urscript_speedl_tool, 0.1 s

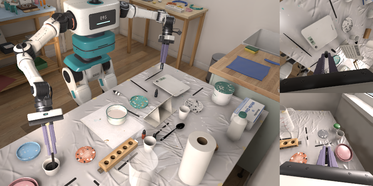R -297 766 592, 26 72 -64, -90 -6 -43, 9. L 206 718 1325, -7 90 -42, 37 -37 -85, 14. Base. Camera 903, 5 60 80, 100 -8 0

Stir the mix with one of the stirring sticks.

speedl(in_tool([-0.065, -0.015, -0.067, 0.00, 0.00, 0.00]), a=5) # right
rq_move(243) # right
speedl(in_tool([0.000, 0.000, 0.000, 0.00, 0.00, 0.00]), a=5) # left
rq_move(235) # left
set_base([0.000, 0.000, 0.00])
